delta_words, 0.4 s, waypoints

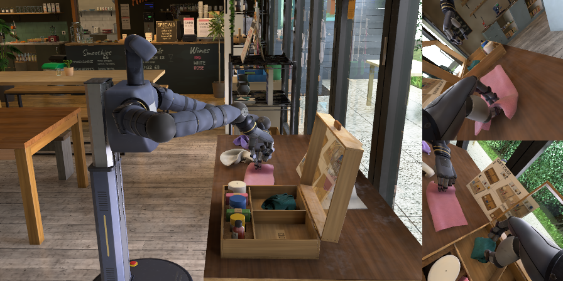R 176 538 1494, 1 100 0, 89 -1 45, 27, tips 15 26 124, 23 68 125, 6 67 125, -10 40 66, -22 40 59. L 208 698 1827, -3 98 -22, 14 22 97, 6, tips 15 -32 125, 24 -53 126, 7 -52 126, -10 -41 58, -21 -39 53. Base. Camera 743, 0 30 95, 100 2 0

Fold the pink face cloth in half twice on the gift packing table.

R right 0 close 1t500500500i500500500m500500500r500500500l500500500 L up 6 near 4 tipaway 1 close 6t502475491i497513495m499511494r500498498l500499498 B500500500
